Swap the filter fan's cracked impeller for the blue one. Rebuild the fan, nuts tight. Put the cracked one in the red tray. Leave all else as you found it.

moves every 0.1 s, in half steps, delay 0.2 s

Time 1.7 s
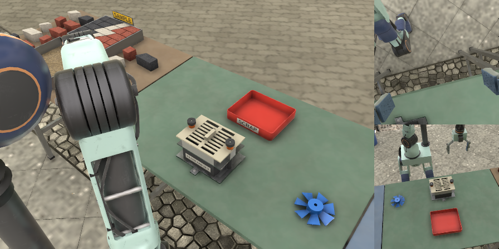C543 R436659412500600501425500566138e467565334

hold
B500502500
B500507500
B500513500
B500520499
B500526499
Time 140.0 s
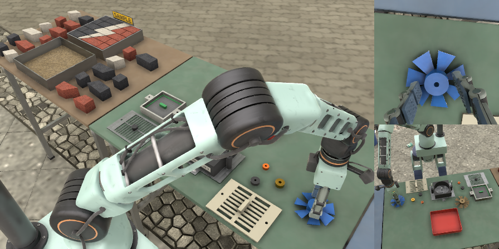C543 R575692377500600500465500406057e515574337

hold
R500500500
hold
hold
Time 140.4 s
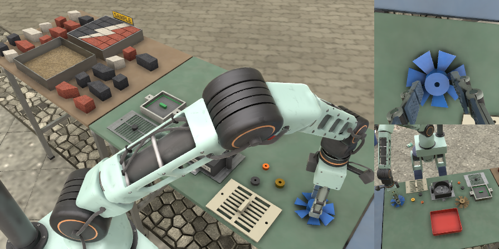C543 R575692377500600500465500406045e515574337

R500500500500500500491
hold
hold
R497474501500494500500
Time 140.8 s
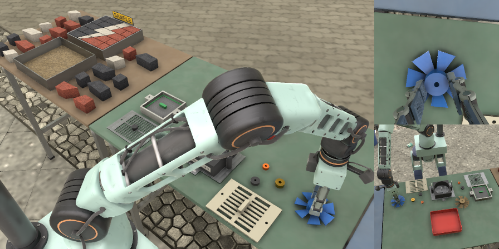C543 R575692377500600500465500406037e515574337

R494446504500488500500
R478426517501484498500
R460422529500484500500
R437430548500482500500
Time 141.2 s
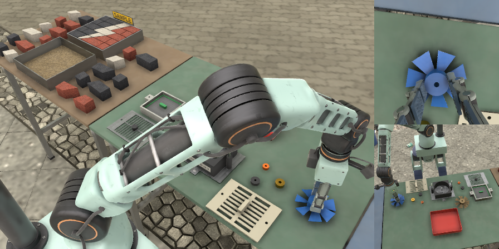C543 R575687378500600500469500405037e512572336

R421446560501482503500
R411452569499482502500e453462513
R407452572499480502500e453466515
R404454571501480503500
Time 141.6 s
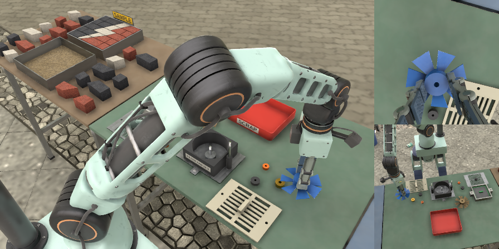C543 R562672387501600500482500402037e501561338

R402454574501480503500
R403458572499480502500
R402462574499480502500
R400468575502480501500
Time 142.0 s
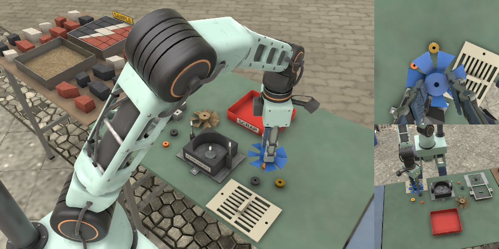C543 R541662402501600500497500400037e490554342

R402474574502480501500
R410488567501480503500
R424508557501480503500
R449540539499482502500
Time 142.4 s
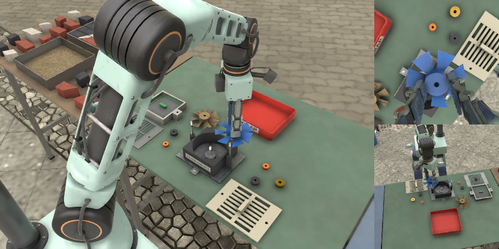C543 R520655418501600500512500401037e481549348

R469568524500484500500
R486584512502486501500
R494586504502486501500
R497568501
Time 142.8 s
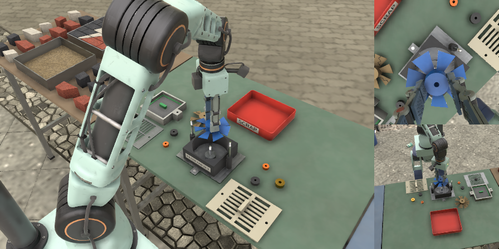C543 R507663427500600499526499403037e484552354

R500546500501496498500
R500522500
hold
hold
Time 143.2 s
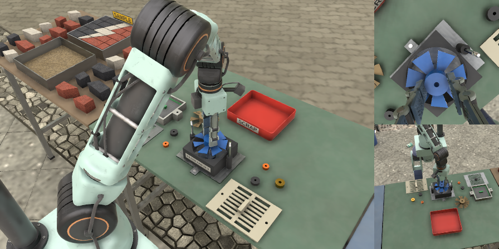C543 R506678428500600500532500405037e491557358

hold
hold
R500502500
R500506500
R500510500
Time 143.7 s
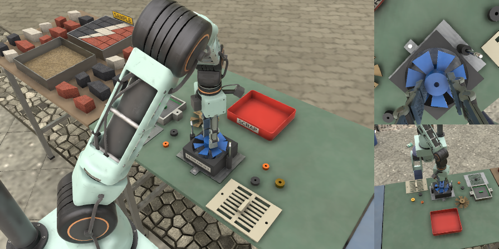C543 R506679428500600500532500405037e491557359

R500512500
R500512500
R500512500
R500512500
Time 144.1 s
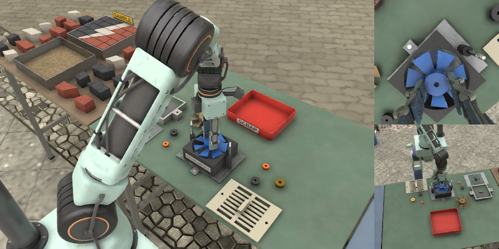C543 R506681428500600500533500405037e492558359

R500510500
R500510500
R500512500
R500500500
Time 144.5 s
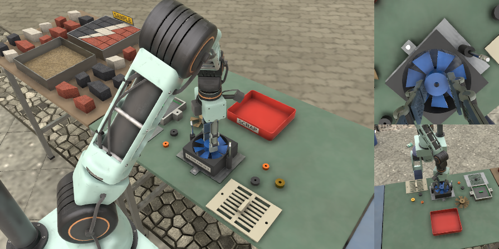C543 R506683428500600500532500405037e493559360

hold
hold
hold
hold
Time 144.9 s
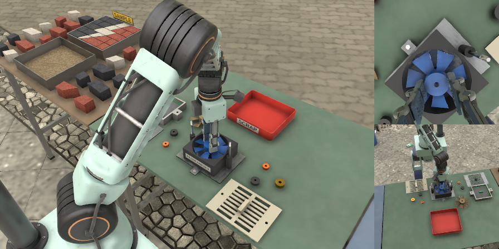C543 R506683428500600500532500405037e493559361

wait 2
R502502501
R499502502
R497502501
R496500498
hold
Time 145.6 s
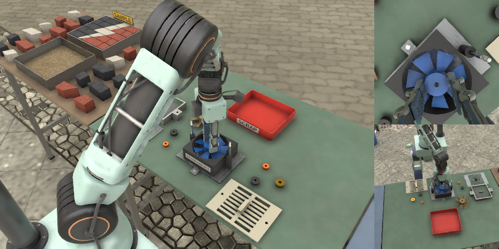C543 R506684428500600500532500405037e494559361

R499500497
R502500496499502502504
R503500497
R504500500500500500500
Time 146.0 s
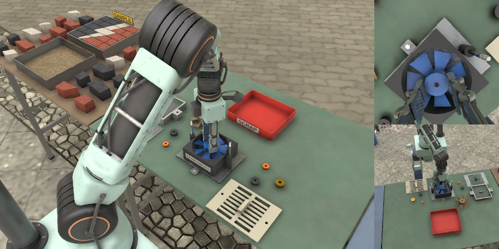C543 R506684428500600500532500405036e493559361

R504500502
R503500503
R501500503
R500500500
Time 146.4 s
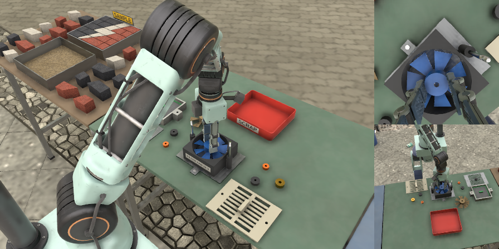C543 R506684428500600500532500405036e494559360

hold
hold
R500502500
R500506500
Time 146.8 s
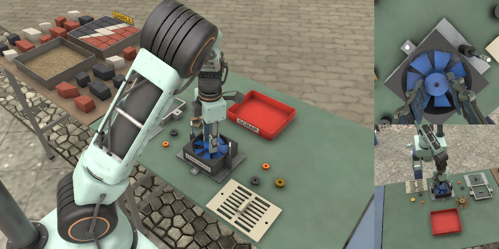C543 R506684428500600500532500405036e493559360

R500510500
R500512500
R500512500
R500512500
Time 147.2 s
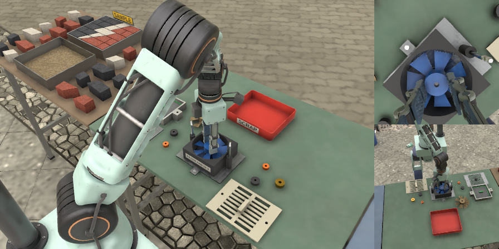C543 R506685428500600500532500405036e494559361

R500512500
R500512500
R500510500
R500510500
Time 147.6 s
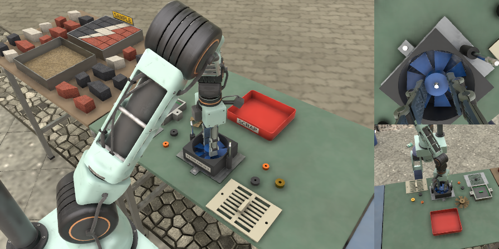C543 R506688428500600500532500405036e495560362

R500508500
R500500500
hold
hold
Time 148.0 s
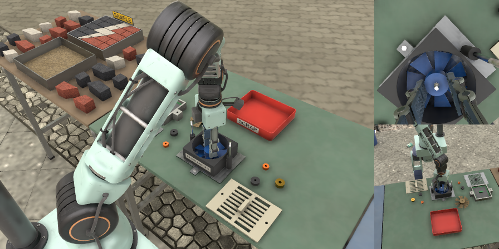C543 R506689428500600500532500405036e496561363

hold
hold
hold
R500500500500500500520
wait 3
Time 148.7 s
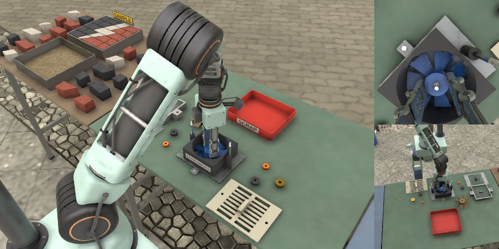C543 R506689428500600500532500405037e496561363

hold
R500482500500502500500
R500456500500504500486
R505428498500504500500
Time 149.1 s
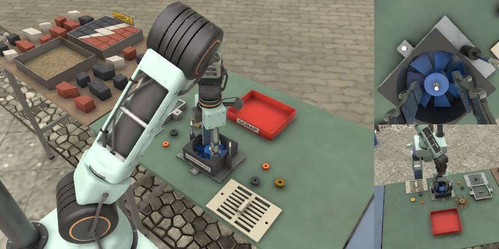C543 R506689428500600500532500405056e496561363

R511408494500506500500
R515408489499506502500
R523418486499506502500
R543440475499508502500
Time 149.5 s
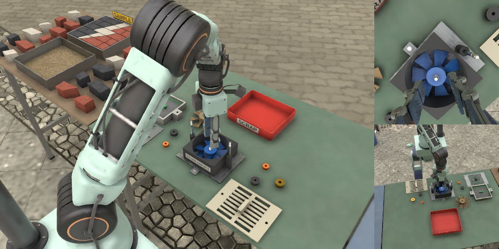C543 R507675427500600501529500404042e489555357

R564462461500508500500
R584488448500508500500
R596512440500506500500
R598536441500506500500
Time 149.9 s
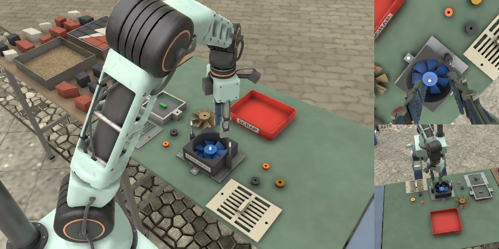C543 R517661422500600501523500403042e485551350

R593556443498508499500
R584572448498508499500
R576582453498506499500
R567580458499506497500
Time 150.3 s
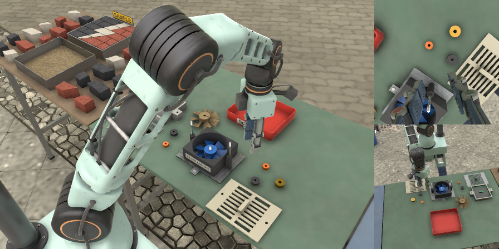C543 R537668409500600500518500402042e494556346

R555568466501508498500
R541552474501508498500
R529538482499506497500
R516520492
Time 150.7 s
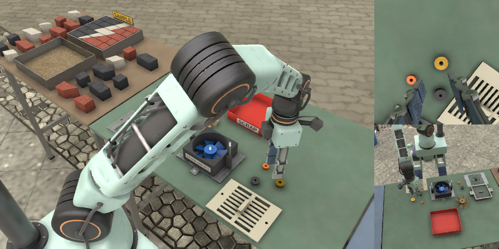C543 R551684401499600500513500401042e506566344

hold
hold
hold
R497516501
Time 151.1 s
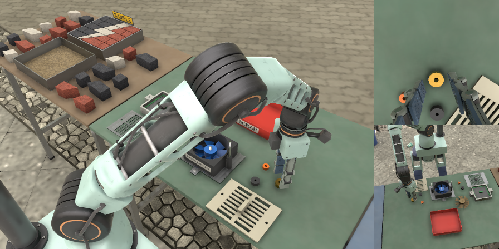C543 R556689398500600500510500401042e509569344

R499530502
R499534502
R499526502
R498514499
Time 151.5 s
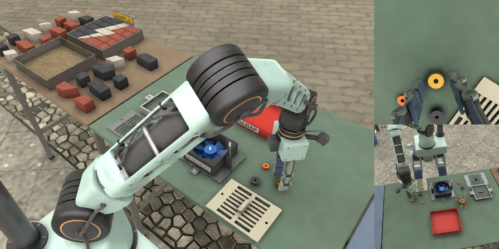C543 R555693398500600500510500401042e510570345

hold
hold
R500500500502500501475
hold
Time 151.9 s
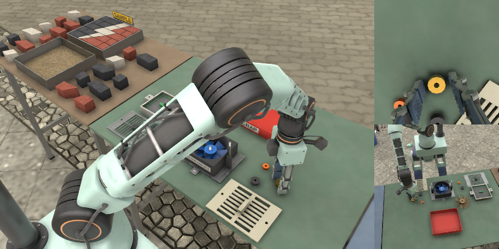C543 R555696398500600500510500401042e512572346

R500500500500500500500
hold
hold
hold
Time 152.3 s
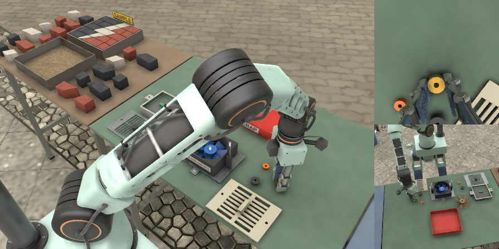C543 R555696398500600500510500401026e512572345

hold
R500500500500500500490
hold
hold
hold
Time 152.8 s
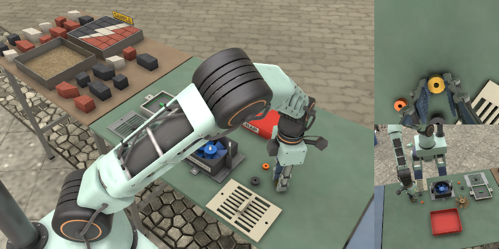C543 R555696398500600500510500401025e512572345

hold
R499476502500492500500
R494448504500482500500
R480426511500476500500
R463418521500476500500
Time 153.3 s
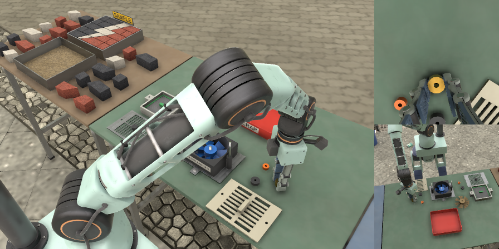C543 R555694399500600500513500401025e511571345

R444422535500474500500
R425430545499472502500
R419436549499472502500
R421440550501472503500
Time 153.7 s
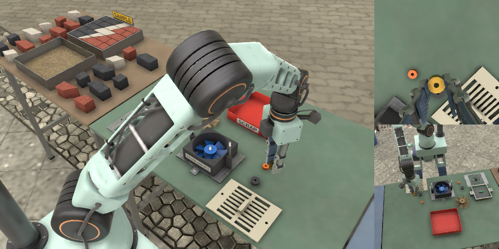C543 R548678403501600500531500405025e502562343

R430452543501470503500e470480500
R439464538501470503500e478486500
R442478535500472500500e484490506
R440492536500472500500
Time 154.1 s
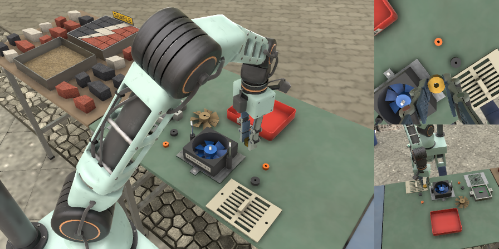C543 R531665413500600500551500414025e493555345

R446506532499472502500
R454516528501472503500
R454536528502472501500
R453554530500474500500
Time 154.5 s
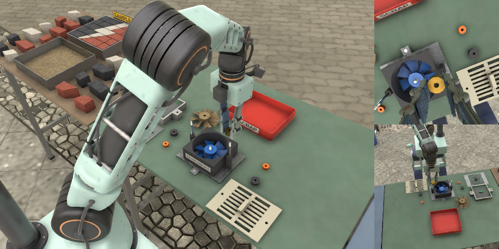C543 R518663420500600500568500427025e490554347

R457564525500478500500
R466566520500480500500
R480552511502488501500
R493536506
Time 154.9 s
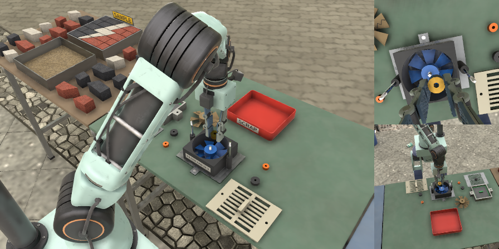C543 R509674426500600500581500441025e495558353

R500518500
hold
hold
hold
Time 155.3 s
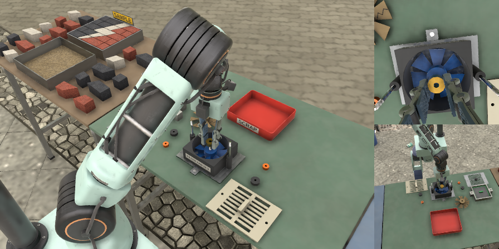C543 R506682428499600500584501446025e498561357

R500502500
R501508498499498497500
R501512498
R498512499
R500510500
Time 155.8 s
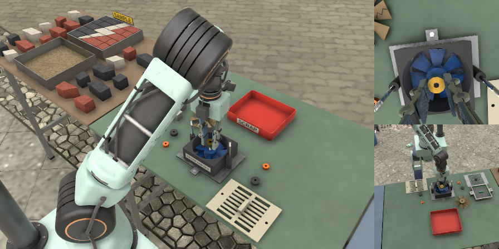C543 R506683428500600500584500446025e498561357

R500510500
R500510500
R500512500
R500500500
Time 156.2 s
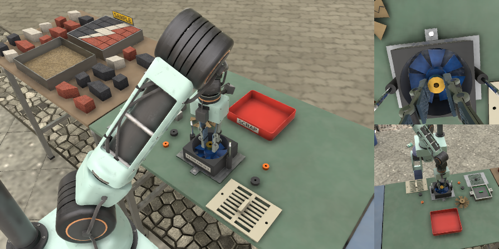C543 R506685427500600500585500447025e499562358

hold
hold
hold
hold
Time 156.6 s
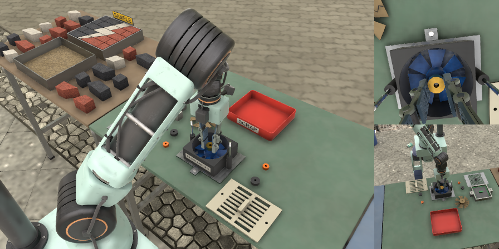C543 R506686427500600500585500447025e499562358

hold
R500502500500550500500
R499502502500600500500
R499502502500618500500
R499502502500620500500
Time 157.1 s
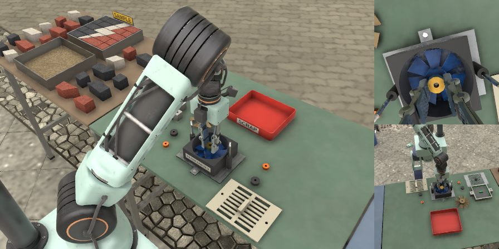C543 R506686427500600500569500427025e498562359

R499502502498620499500
R499502502498620499500
R499502502500620500500
R499502502500618500500
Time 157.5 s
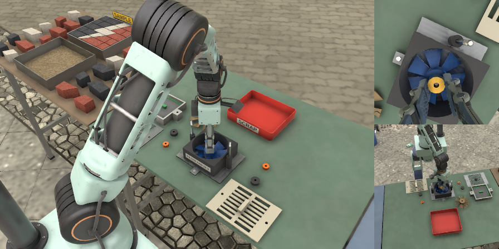C543 R506686428500600500486500401025e490558364

R499502502498618499500
R497502501498620499500
R498502499500620500500
R498502499499620502500
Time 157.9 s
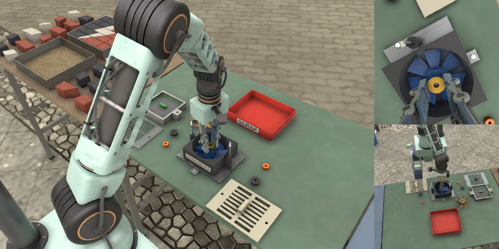C543 R506686428500600500414500449025e483556369

R497502501499618502500
R497502501500618500500
R497502501499620502500
R496502500499618502500
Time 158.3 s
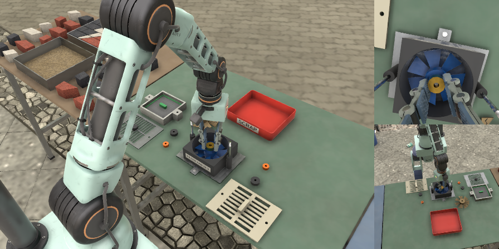C543 R506686428500600500407500536025e478555373

R496502500500618500500
R495502502500618500500
R495502502500618500500
R495502502500620500500
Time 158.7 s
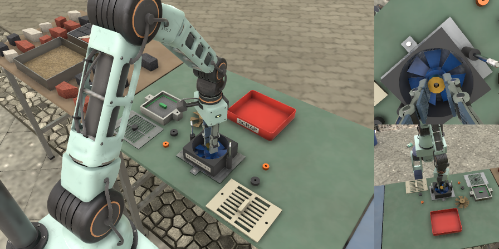C543 R507686428500600500470500595025e472554376

R495502502500618500500
R494502504500618500500
R494502504500618500500
R496502505500620500500
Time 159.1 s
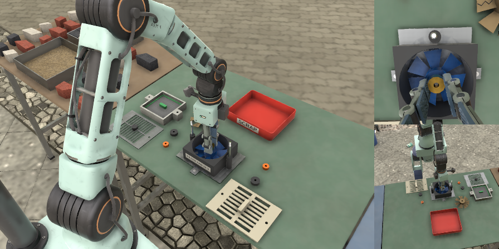C543 R507686427500600500556500583025e466554380

R496502505500620500500
R496502505500618500500
R495502507500618500500
R495502507500612500500e478508517
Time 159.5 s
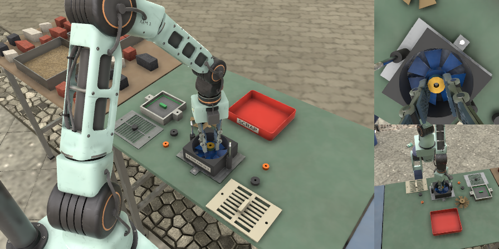C543 R506686427500600500600500508025e460555384

R497500507502570501500e490504509
R498500506502524501500
hold
hold
